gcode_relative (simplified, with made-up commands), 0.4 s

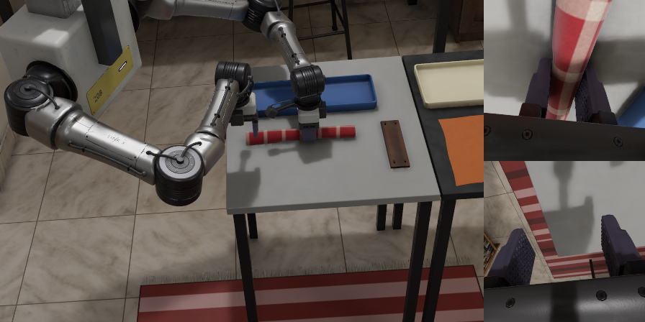R 392 73 121, 0 0 -100, 92 39 0, 70. L 523 224 20, 0 0 -100, -39 92 0, 27. Base. Camera 1025 -1150 1359, -33 63 -70, 92 39 -8

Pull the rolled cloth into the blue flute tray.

T2 G91 G1 X-0.8 Y7.4 Z21.4 A0.0 B0.0 C0.0 S22.5
